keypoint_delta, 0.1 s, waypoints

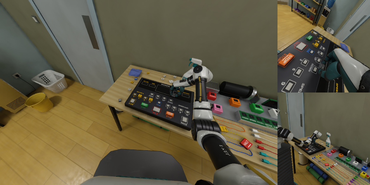R 258 532 455, -12 99 -10, -91 -7 42, 11, tips 16 28 124, 15 64 125, 6 45 63, -10 43 56, -22 41 51. Base. Camera 649, 0 75 67, 100 0 0

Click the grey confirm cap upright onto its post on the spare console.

R391514525518500525538504515t501512497i502489497m500500500r501500500l501499501 B500500500
